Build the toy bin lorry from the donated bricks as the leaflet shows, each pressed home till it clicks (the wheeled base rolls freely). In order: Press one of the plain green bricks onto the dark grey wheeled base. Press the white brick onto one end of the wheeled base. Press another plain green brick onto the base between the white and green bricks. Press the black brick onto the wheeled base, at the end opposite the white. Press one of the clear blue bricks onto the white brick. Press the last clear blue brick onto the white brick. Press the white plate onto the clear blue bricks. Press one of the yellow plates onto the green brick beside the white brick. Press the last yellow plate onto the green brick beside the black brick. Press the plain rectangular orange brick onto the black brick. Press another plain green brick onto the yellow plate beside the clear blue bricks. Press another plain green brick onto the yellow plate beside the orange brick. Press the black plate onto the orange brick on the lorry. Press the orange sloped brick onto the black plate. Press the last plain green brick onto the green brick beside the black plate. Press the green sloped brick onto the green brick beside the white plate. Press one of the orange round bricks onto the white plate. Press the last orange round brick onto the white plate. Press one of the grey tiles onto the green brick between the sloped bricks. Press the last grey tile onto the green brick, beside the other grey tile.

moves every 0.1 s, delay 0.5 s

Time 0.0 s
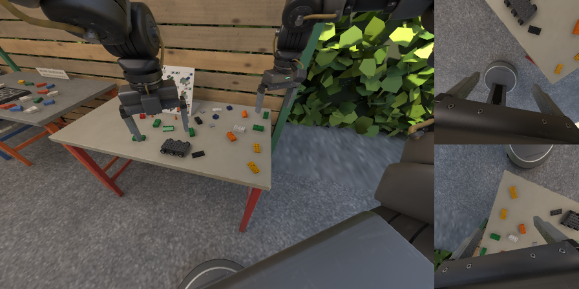C544 R549569365500600500405500467110e591494320 L463563324500600500594500533110e434474263

hold
R500498500 L500498500
R500493500e500494500 L500493500e500494500
R500487500e500487500 L500487500e500486500
R500480499e500480500 L500480499e500479500
R500475499e499476499 L500475499e500477499
R500471500e498474498 L500471500e500476498
R500473500e499475499 L500473500e500476498
R500476499e500477500 L499476499e500477499
R500478500e500478500 L500478500e500477500
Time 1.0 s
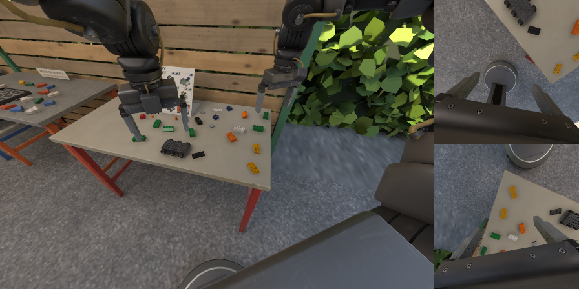C544 R549569365500600500405500467110e591494319 L463563324500600500594500533110e434474262

R500478500e500478500 L500477500e500477500
R500479500e500478501 L500479500e500478501
R500478499e500478501 L500479500e500478500
R500478500e500478500 L500478500e500478500
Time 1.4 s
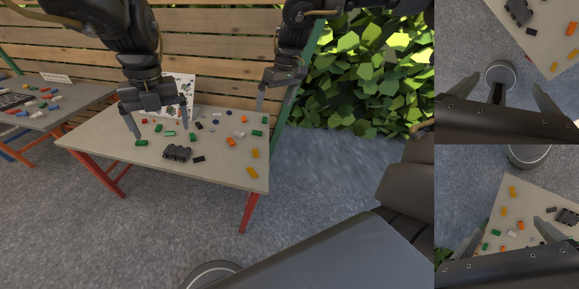C544 R549567365500600500405500467110e591492319 L463561324500600500594500533110e434472262

R500478500e500478500 L500477500e500478500
R500477500e500478500 L500477499e500478500
R499477499e500478500 L500478499e500478500
R499478500e500478500 L500478500e500478500
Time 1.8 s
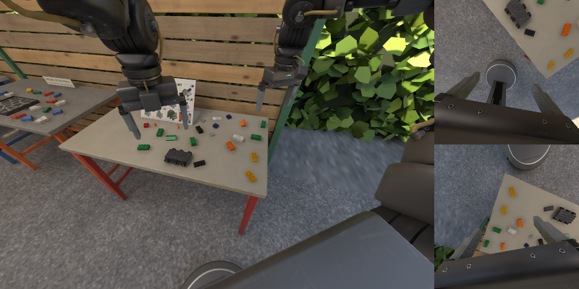C544 R549567365500600500405500467110e591493319 L463561324500600500594500533110e434473262

R500479500e500478501 L499479500e500478501
R500481500e501479501 L499481500e499478502
R500486500e502483502 L500487500e499481503
L500493500
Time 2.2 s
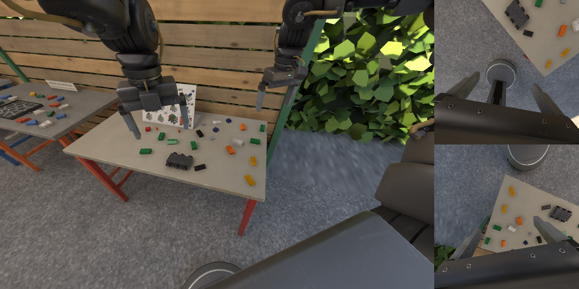C544 R549567365500600500405500467110e591492319 L463561324500600500594500533110e434472262

R500498500 L500498500
hold
hold
hold
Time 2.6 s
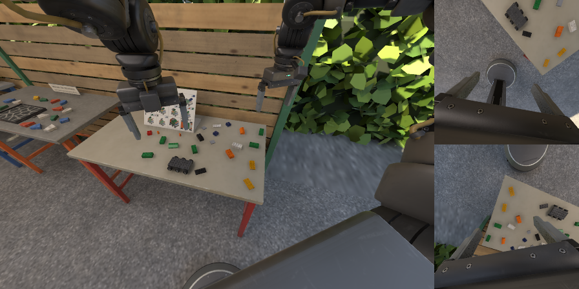C544 R549568365500600500405500467110e591493320 L463562324500600500594500533110e434473262

hold
B502500500
B510500500
B522500500
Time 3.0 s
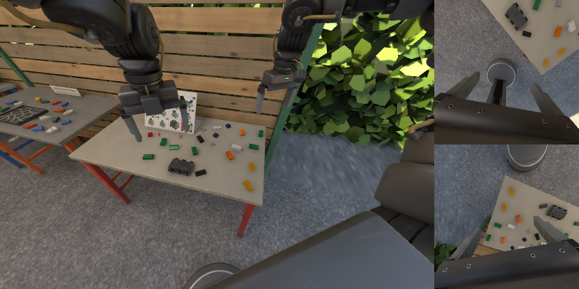C544 R549569365500600500405500467110e591494320 L463563324500600500594500533110e434474262

B536500500
B547500500
B555500500
B561500500
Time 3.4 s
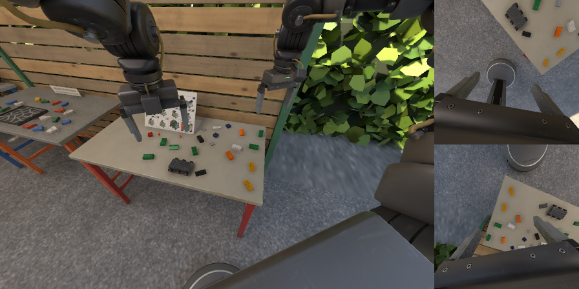C544 R549569365500600500405500467110e591494321 L463563324500600500594500533110e433474264

B564500500
B563500499
B559500499
B552500500
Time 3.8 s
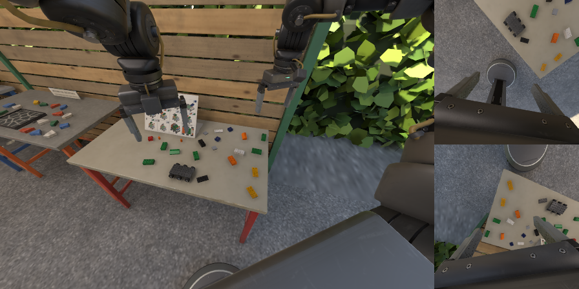C544 R549569365500600500405500467110e591494321 L463563324500600501594500533110e434474263

B544500500
B532500500
B520500500
hold
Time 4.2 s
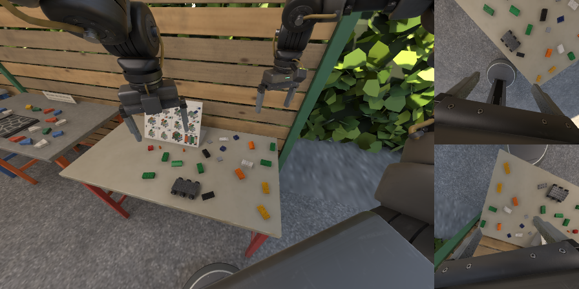C544 R549569365500600500405500467110e590494322 L463563324500600500594500533110e433474265

hold
B500500500
B502500500
B504500500
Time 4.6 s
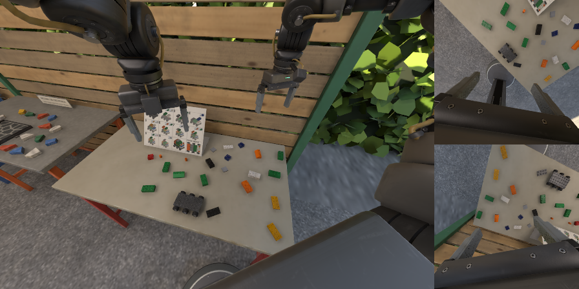C544 R549569365500600499405500467110e591494319 L463564324500600499594500533110e434474262

B505500500
B506500500
B506500500
B506500500
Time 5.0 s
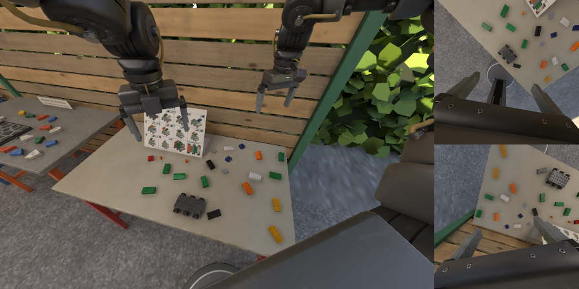C544 R549569365500600500405500467110e591494320 L463563324500600500594500533110e434474263

B507500500
B508500500
B509500500
B510500500
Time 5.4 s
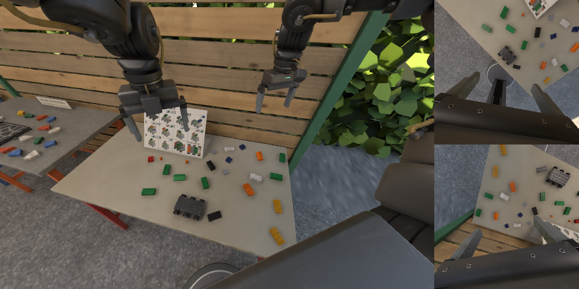C544 R549569365500600500405500467110e591494320 L463563324500600500594500533110e434474262

B510500500
B510500500
B510500500
B511500500
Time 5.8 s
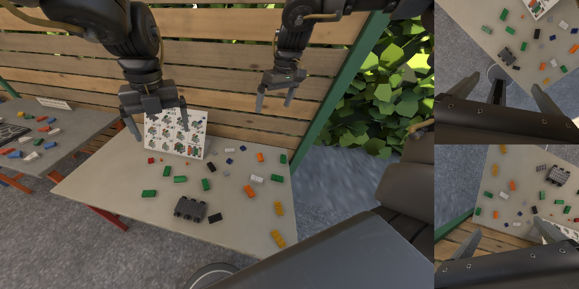C544 R549569365500600500405500467110e591494320 L463563324500600500594500533110e434474263

B511500500
B511500500
B511500500
B511500500
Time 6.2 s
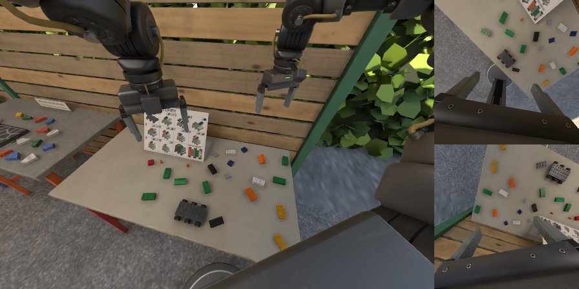C544 R549569365500600500405500467110e591494320 L463563324500600500594500533110e434474263

B511500500
B510500500
B510500500
B510500500
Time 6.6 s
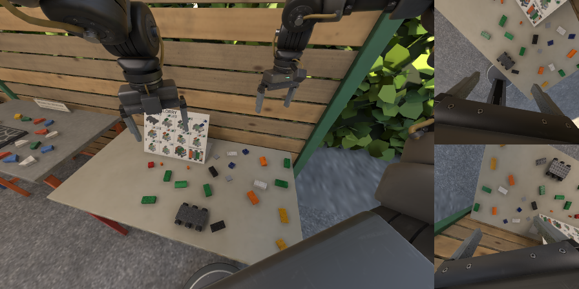C544 R549569365500600500405500467110e591494320 L463563324500600500594500533110e434474262

B509500500
B508500500
B508500500
B507500500
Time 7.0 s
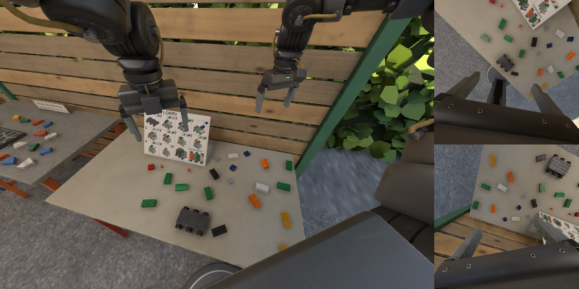C544 R549569365500600500405500467110e591494320 L463563324500600500594500533110e434474262

B506500500
B505500500
B505500500
B504500500
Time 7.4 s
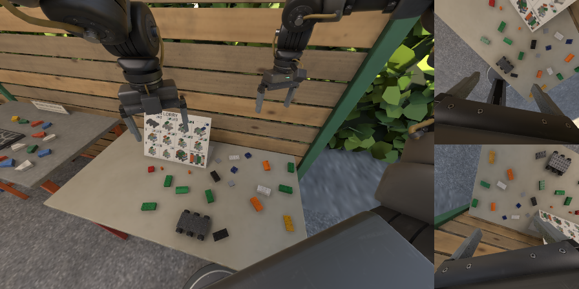C544 R549569365500600500405500467110e591494320 L463563324500600500594500533110e434474263

B503500500
hold
hold
hold
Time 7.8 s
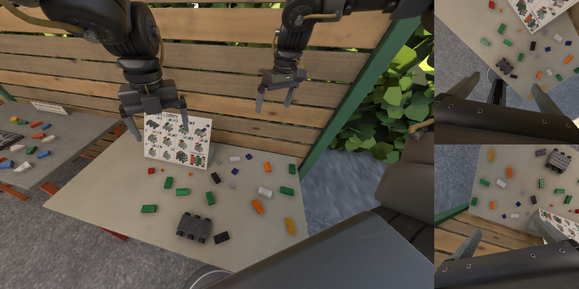C544 R549569365500600500405500467110e591494320 L463563324500600500594500533110e434474262

hold
hold
hold
hold
